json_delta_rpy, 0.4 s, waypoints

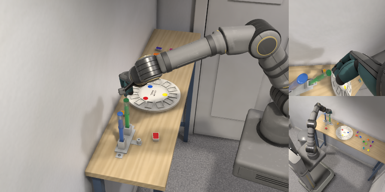R 557 172 186, 11 -9 -99, 77 -62 14, 0, tips 20 40 69, 15 41 105, 5 37 66. Base. Camera 165 925 837, 31 -72 -61, -92 -39 -1

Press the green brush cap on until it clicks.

{"arm": {"position": {"x": -0.9, "y": 0.6, "z": -12.6}, "rotation": {"roll": -1.0, "pitch": -1.0, "yaw": 0.0}, "thumb": {"thumb_x": -2.0, "thumb_y": -3.0, "thumb_z": -2.0}, "index": {"index_x": 0.1, "index_y": -0.3, "index_z": -0.1}, "middle": {"middle_x": 0.1, "middle_y": 0.2, "middle_z": -4.0}}, "base": {"forward": 0.0, "left": 0.2, "turn_left": 0.0}}
